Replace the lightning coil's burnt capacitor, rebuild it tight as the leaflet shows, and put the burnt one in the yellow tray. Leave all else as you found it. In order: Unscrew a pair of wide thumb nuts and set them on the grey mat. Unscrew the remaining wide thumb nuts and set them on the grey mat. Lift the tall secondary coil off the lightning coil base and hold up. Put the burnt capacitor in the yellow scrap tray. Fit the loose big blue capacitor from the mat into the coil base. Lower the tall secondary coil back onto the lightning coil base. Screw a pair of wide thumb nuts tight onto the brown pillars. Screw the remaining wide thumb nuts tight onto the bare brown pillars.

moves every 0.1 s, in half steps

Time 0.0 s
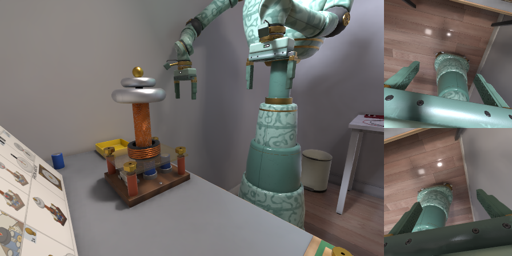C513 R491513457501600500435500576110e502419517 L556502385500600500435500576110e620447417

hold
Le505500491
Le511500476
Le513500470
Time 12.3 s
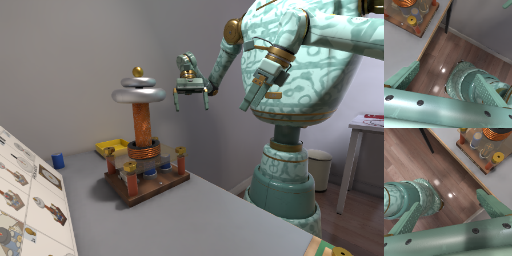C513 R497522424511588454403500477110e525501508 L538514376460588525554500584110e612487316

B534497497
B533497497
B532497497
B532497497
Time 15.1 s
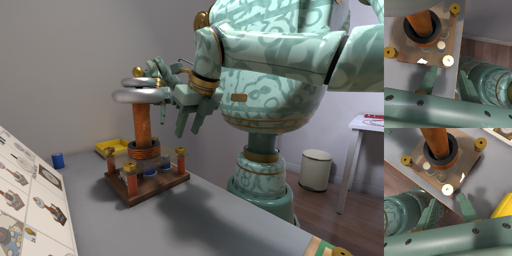C513 R465530400500588453400501501042e503507481 L494529361471588537579500562041e567492299

L494512505
R500500500502502501500
hold
R500500500500500500500
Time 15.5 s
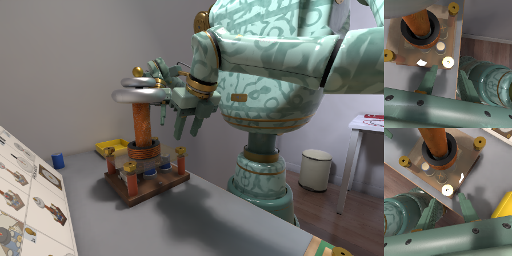C513 R465531400498588453400500503042e505508480 L493531362472588538581500559041e566492300

hold
hold
R502512494 L497512505
R500528486 L492528511
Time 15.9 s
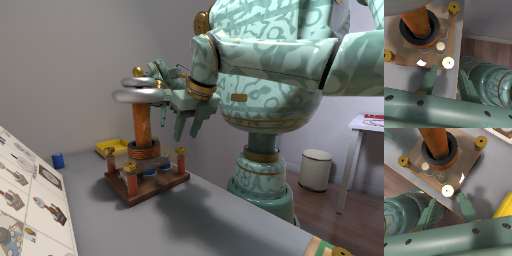C513 R465533399498588453400500503042e505508480 L492533362472588538580500559041e566493300

R499540477 L487540518
R500546473e522516469 L487546522
R501540478e521514473 L490540518
R500528486500500500492 L491528513502500501492
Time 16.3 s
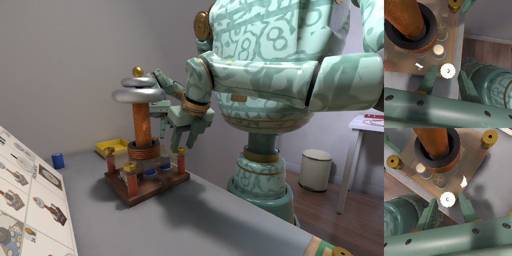C513 R465542394499588453400500503039e509511474 L490542366473588538580500559041e565497306

R500512493 L495514507
R501504498500500500492
L500500500499500502492
R502500501500500500492
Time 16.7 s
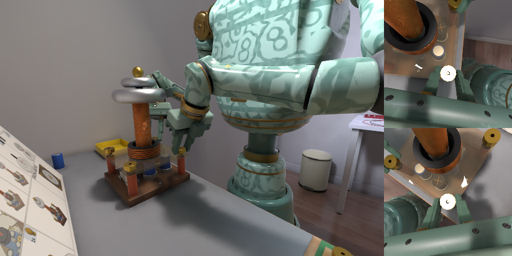C513 R465543393499588453400500503029e510512473 L489543367472588538580500559029e565498307

L502500501500500500492
hold
L502500501500500500492
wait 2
R502500501500488500490 L500498500500488500490
R502500501500472500500 L500498500500472500500
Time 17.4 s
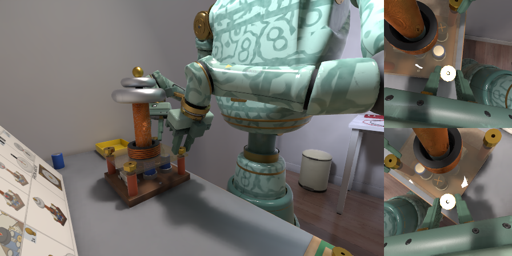C513 R465543393500588453400500500029e508511474 L489543367471588537578500562029e566498307

R502500501500456500500 L500500500500456500500
R502500501500446500500e442488503 L500500500500446500500e524530532
R502500501500436500500 L500500500500436500500
R502500501500432500500 L500498500500432500500
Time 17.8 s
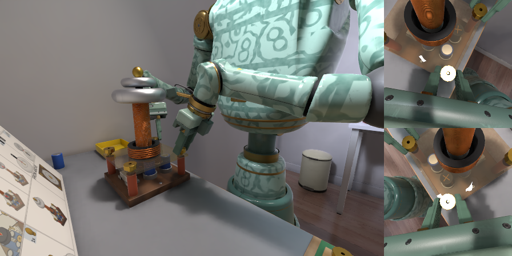C513 R465543393519588457409500459029e495508475 L489543367459588522547500588029e570504314

R500498503500438500500e441484483 L500498500500438500500
R499498502500448500510 L500498500500446500510
R499498502500468500505 L502498501500468500505
L502500501500490500500
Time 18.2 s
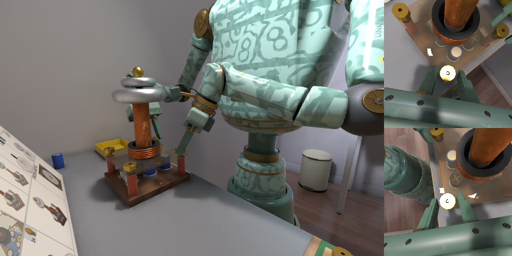C513 R465543393534588468431500428034e484505471 L489543367453588505510500599036e573510324

L500500500
R501500498500504500500 L500500500500504500500
R501500498499518502500 L500500500500518500500
R501500498499532502500 L500500500500530500500
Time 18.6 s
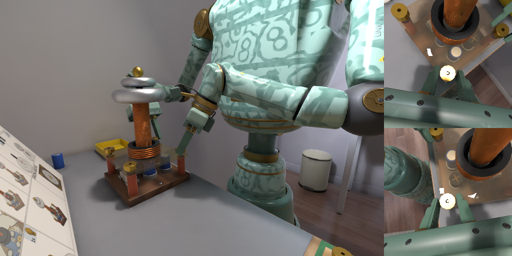C513 R465543393532588465427500432034e486506472 L489543367454588507515500599034e572509322

R504500501500526500500 L501498496500526500500
R508498503500512500500 L497498493500512500500
R512500494e512506496 L487500498500504500500
R517500483e509510484 L478500504
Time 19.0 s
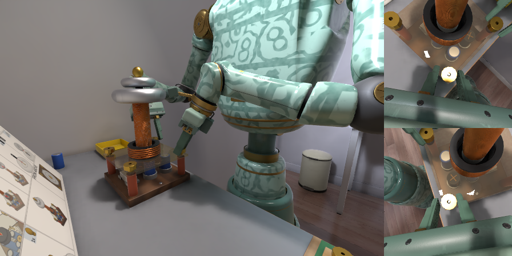C513 R466543393527588462419499442034e490507473 L488543366455588513527499596034e571507319

R508498481 L486500510
R492498490 L504500512
R476498513 L528498505
R470500533 L543498494
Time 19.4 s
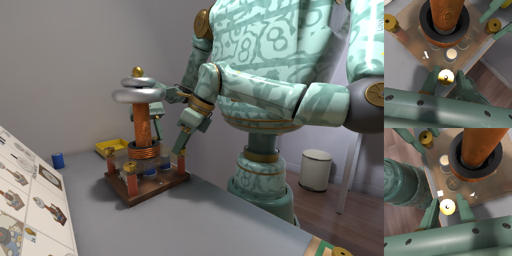C513 R465543392528588462419500441035e489507472 L488543367455588512527500596034e571508320

R481500531 L530498489
R503500517 L504498488
R522500489e515508493 L475500494
R529500466e511514474 L458500507
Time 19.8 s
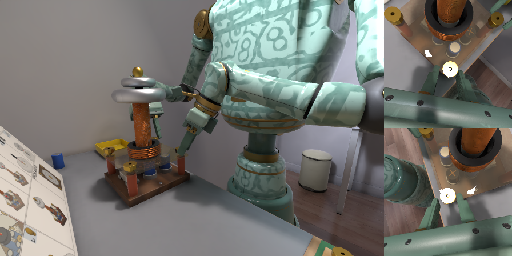C513 R465543395527588462419499442035e490506475 L490543366455588513527499596034e573507318

R517498468e500510473 L471500514
R496498485 L497500515
R478498511 L525498506
R470498533 L543498494
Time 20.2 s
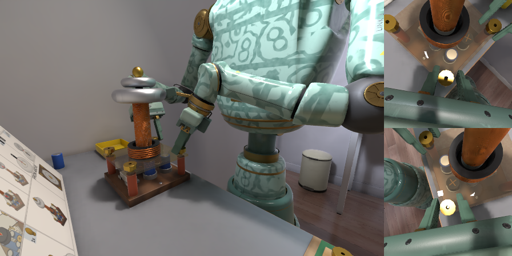C513 R465543392528588462419500441035e489507472 L488543367455588512527500596034e571508320

R483498532 L532498489
R504498515 L505498486
R522500489 L475500494
R529500466e510514475 L457500509
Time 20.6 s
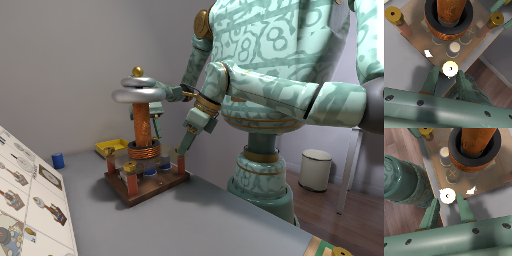C513 R465543395527588462419499442034e489506475 L490543366455588513527499596034e573507318

R516500470e502512472 L471500514
R496500485 L498500513
R478498511 L527498507
R471498534 L543498494
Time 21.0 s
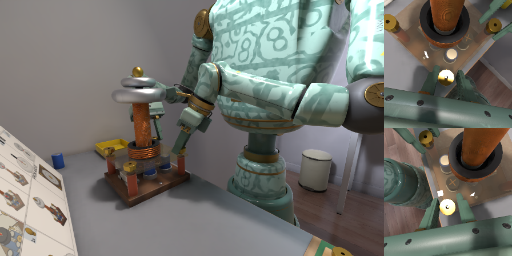C513 R465543392528588462419500441035e489507472 L488543367455588512527500596034e571508320

R481498531 L530498489
R504498515 L504498488
R522500489e515508493 L475500494
R529500466e511514474 L460500508
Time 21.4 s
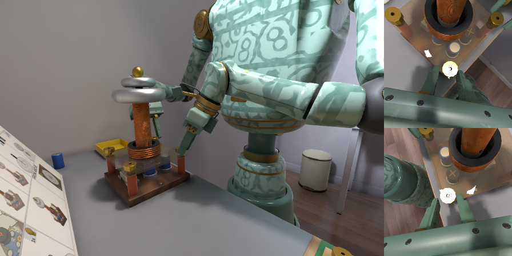C513 R465543395527588462419499442035e489506475 L490543366455588513527499596034e573507318

R517500468 L471498514
R495500487 L497498515
R478498511 L525500506
R470498533 L545500492
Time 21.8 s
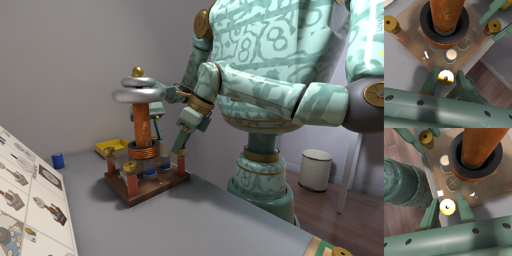C513 R466543391528588462419500441035e488507472 L487542368455588512527500596034e571508320

R483498532 L534500487
R503498517 L505500486
R521500488e513508492 L473500496
R529500466e511516474 L459500510
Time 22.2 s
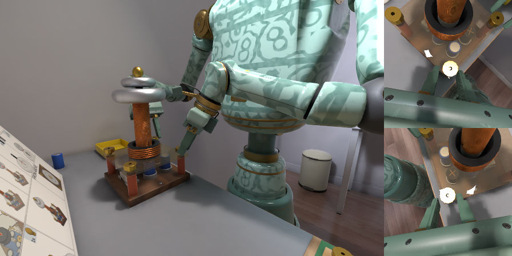C513 R465542395527588462419499442034e489506475 L490542366455588513527500596034e573507318

R517500468 L471498514
R496500485 L497498515e488500506
R478498511 L525498506
R471498534 L543500494
